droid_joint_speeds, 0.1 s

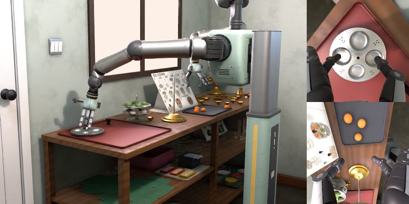R joints 127 59 -133 107 -75 15 -47, 489 -383 199, -1 0 -100, -100 0 1, 69, tips 0 -44 145, 23 101 131, 0 43 147, -23 101 131. L joints 92 31 -124 50 -57 10 -116, 711 419 56, 19 14 -97, 63 -78 1, 85, tips 0 52 145, 23 -101 131, 0 -51 146, -23 -102 129. Torso joints 732. Base. Camera -721 1886 532, 55 -82 -17, -83 -56 0

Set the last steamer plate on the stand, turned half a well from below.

[0.00, 0.00, 0.00, 0.00, 0.00, 0.00, 0.00, 0.45, 0.000, 0.000, 0.000, 0.000, 0.000, 0.000, 0.000, 0.000, 0.000, 0.000, 0.000, 0.000, -0.06, 0.01, 0.03, 0.09, 0.04, -0.08, 0.07, 0.32, 0.000, 0.000, 0.000, 0.000, 0.000, 0.000, 0.000, 0.000, 0.000, 0.000, 0.000, 0.000, -0.001, 0.000, 0.000, 0.00]
